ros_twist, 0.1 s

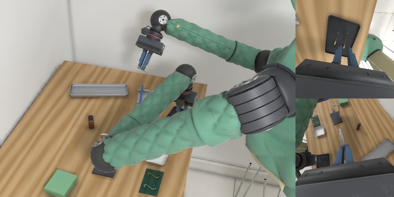R 756 79 1034, -22 64 -73, 90 43 11, 7. L 584 -10 846, 0 0 -100, -89 -45 0, 18. Camera -389 1003 2053, 60 -50 -63, -63 -78 3

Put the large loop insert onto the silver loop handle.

right_twist: {linear: {x: -0.008, y: 0.092, z: 0.209}, angular: {x: 0.88, y: 0.47, z: -0.43}}
right_gripper: {position: 0.000}
left_twist: {linear: {x: 0.000, y: 0.000, z: 0.000}, angular: {x: 0.00, y: 0.00, z: 0.00}}
left_gripper: {position: 0.018}
